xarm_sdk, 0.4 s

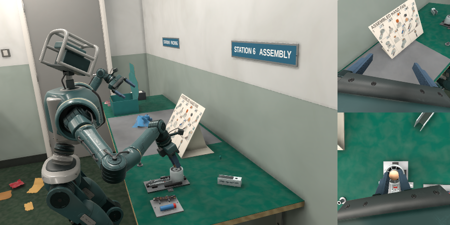R 446 -269 94, 37 8 -92, 22 -98 0, 26. L 350 421 315, 71 -40 -58, -68 -61 -41, 110. Base. Camera 122 -1462 694, 24 93 -28, 96 -27 -7
right.set_servo_cartesian([445.8, -269.1, 93.8, 179.9, -22.4, 12.7])
right.set_gripper_position(199)
left.set_servo_cartesian([350.3, 420.8, 315.4, -144.7, -45.1, -74.6])
left.set_gripper_position(850)
base.move(0.0, 0.0, 0.0)

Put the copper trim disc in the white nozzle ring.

right.set_servo_cartesian([445.4, -268.4, 84.0, 180.2, -22.8, 12.6])
right.set_gripper_position(152)
base.move(0.1, 0.1, 0.0)
